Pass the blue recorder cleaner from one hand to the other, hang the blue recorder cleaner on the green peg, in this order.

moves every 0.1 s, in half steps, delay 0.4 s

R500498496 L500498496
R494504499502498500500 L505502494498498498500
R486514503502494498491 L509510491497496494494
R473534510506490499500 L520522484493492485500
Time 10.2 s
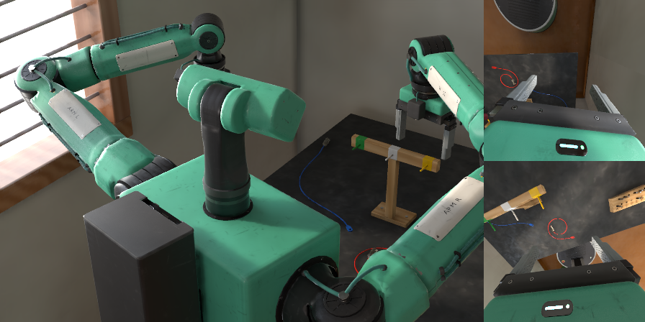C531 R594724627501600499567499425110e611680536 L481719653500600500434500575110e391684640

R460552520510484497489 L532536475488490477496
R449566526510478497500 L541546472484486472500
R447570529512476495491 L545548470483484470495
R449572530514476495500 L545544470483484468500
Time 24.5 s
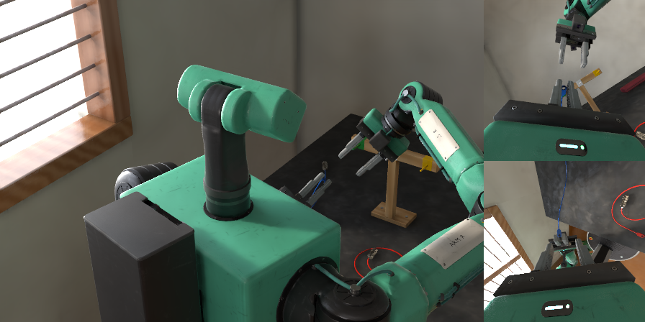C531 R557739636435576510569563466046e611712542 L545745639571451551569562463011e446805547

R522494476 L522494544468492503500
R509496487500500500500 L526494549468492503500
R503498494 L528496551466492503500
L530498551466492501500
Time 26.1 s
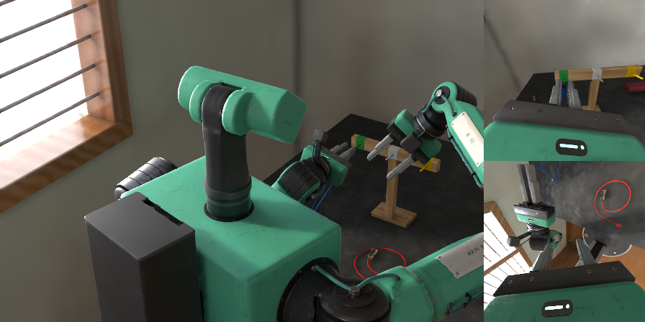C531 R570735625435576509569563466049e621710530 L561745669560509580576525440011e459801604

L503504506
L503504506
L503504506
L503502506
L505500507
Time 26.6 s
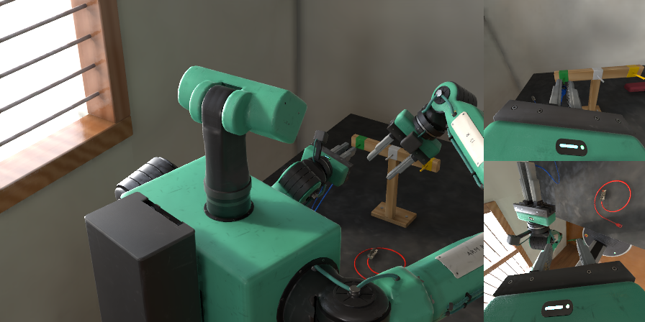C531 R570735625435576509569563466049e621710530 L562746670560509580576525440011e460800605

L505500507
L506498505
L505498507
L505498507
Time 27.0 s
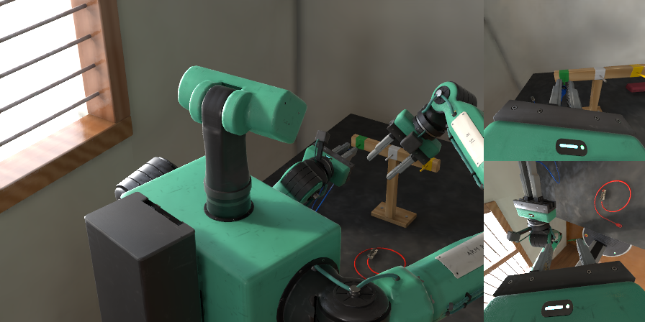C531 R570735625435576509569563466049e621710530 L563747672560509580576525440011e460800605

L505498507
L505498507
L505498507
L506500505
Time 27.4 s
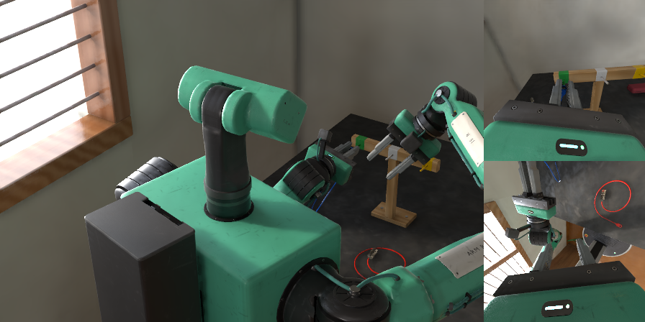C531 R570735625435576509569563466049e621710530 L564747674560509580576525440011e461800606

L506500505
L505498507
L505498507
L503498506
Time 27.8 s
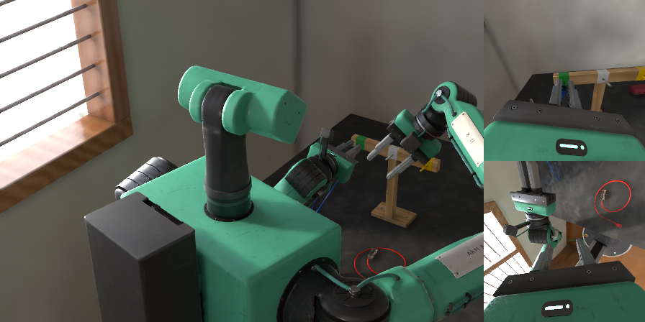C531 R570735625435576509569563466049e621710530 L566747676560508580576525440011e462799607

L505498507
L505498507
L506500505
L502498502
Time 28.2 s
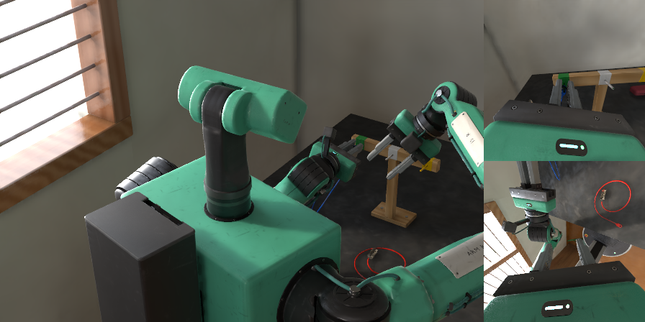C531 R570735625435576509569563466049e621710530 L567748678560509580576525440011e463799608

hold
hold
L500498498500500500519
hold
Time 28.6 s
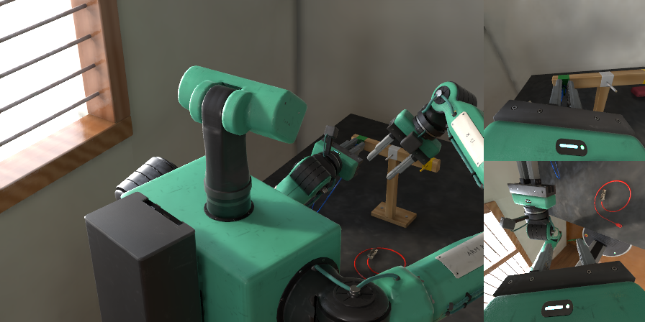C531 R570735625435576509569563466049e621710530 L568748680560509580576525440011e464798609

hold
hold
hold
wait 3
L498498496
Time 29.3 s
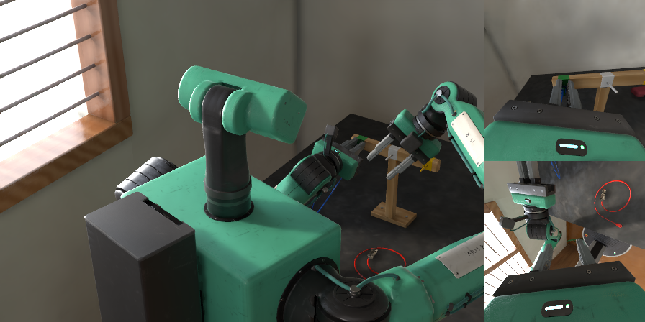C531 R570735625435576509569563466049e621710530 L568748680560509580576525440011e464798609

L493498489
L488496481500500500508
L475492466
L464490451502500500505
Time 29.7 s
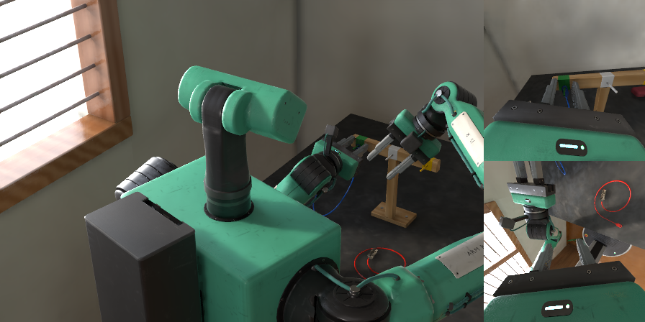C531 R570735625435576509569563466049e621710530 L568748680560509580576525440030e464798609

L457490440
L454490436500500500505
L456492436
L459492440
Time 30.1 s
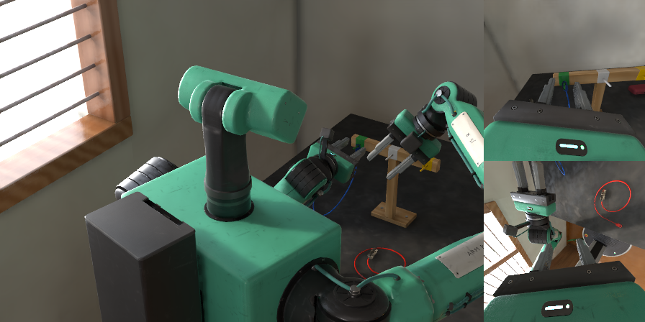C531 R570735625435576509569563466049e621710530 L564747674560509580576525440043e462799607

L468492453
L479494468
L487498485
L495498493500500500503
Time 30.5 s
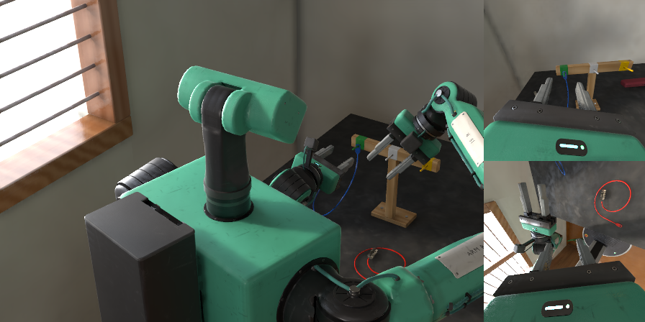C531 R570734625435576509569563466049e621710530 L555746661560509579576525440048e454802600

hold
hold
hold
hold
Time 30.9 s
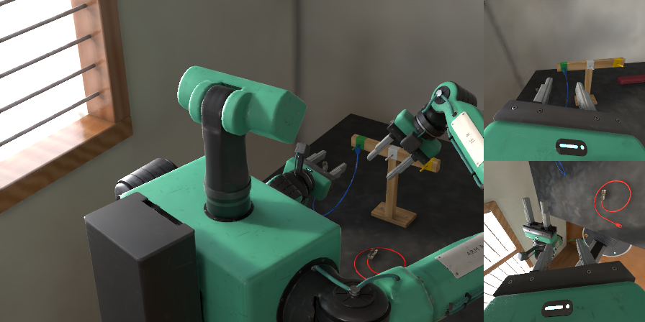C531 R570735625435576509569563466049e621710530 L550745656560509579576525440048e450804595

hold
hold
hold
hold
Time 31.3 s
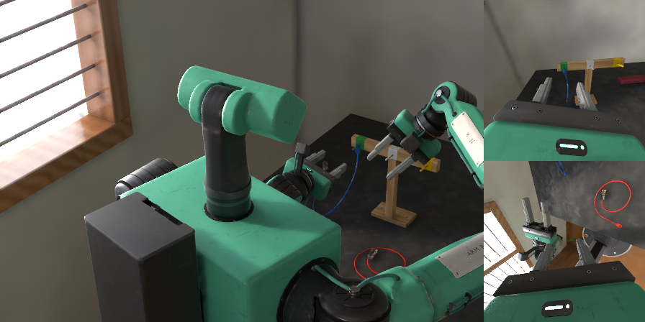C531 R570735625435576509569563466049e621710530 L550745656560509579576525440051e450804595

hold
hold
L500498498
hold
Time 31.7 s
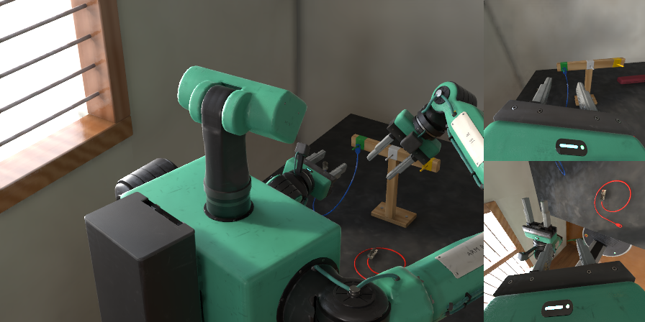C531 R570735625435576509569563466049e621710530 L550745656560509579576525440051e450804595

hold
hold
hold
hold
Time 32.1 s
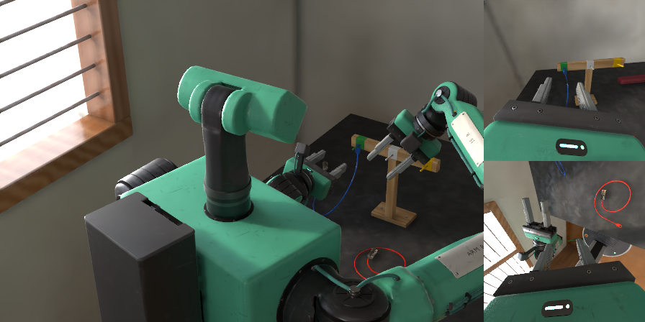C531 R570735625435576509569563466049e621710530 L550745656560509579576525440051e450804595

done
